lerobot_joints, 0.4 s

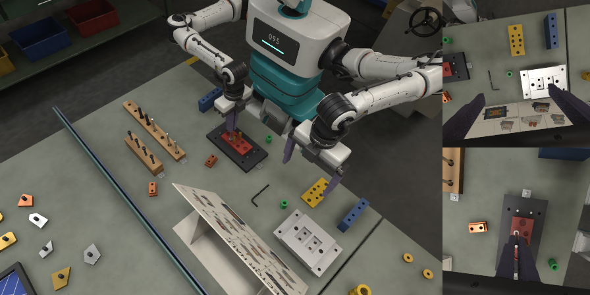R joints 94 6 -88 95 93 -92 -1, 386 49 114, 1 0 -100, -100 0 -1, 7. L joints -24 128 31 92 124 -90 20, 435 393 261, 0 0 -100, 0 100 0, 128. Torso joints 362. Base. Camera 893 542 983, -39 -42 -82, -74 67 1
{"right_j1.pos": 93.7, "right_j2.pos": 5.5, "right_j3.pos": -87.6, "right_j4.pos": 94.6, "right_j5.pos": 93.5, "right_j6.pos": -92.2, "right_j7.pos": -0.7, "right_grip.pos": 5, "left_j1.pos": -24.2, "left_j2.pos": 127.7, "left_j3.pos": 30.8, "left_j4.pos": 92.1, "left_j5.pos": 123.9, "left_j6.pos": -89.7, "left_j7.pos": 20.1, "left_grip.pos": 100, "t1.pos": 362.4, "forward.pos": 0.0, "left.pos": 0.0, "turn_left.pos": 0.0}

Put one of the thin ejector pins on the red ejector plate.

{"right_j1.pos": 93.0, "right_j2.pos": 5.6, "right_j3.pos": -88.1, "right_j4.pos": 94.8, "right_j5.pos": 92.7, "right_j6.pos": -91.6, "right_j7.pos": -0.6, "right_grip.pos": 0, "left_j1.pos": -24.2, "left_j2.pos": 127.7, "left_j3.pos": 30.8, "left_j4.pos": 92.1, "left_j5.pos": 123.9, "left_j6.pos": -89.7, "left_j7.pos": 20.1, "left_grip.pos": 100, "t1.pos": 362.5, "forward.pos": 0.1, "left.pos": 0.0, "turn_left.pos": 0.0}
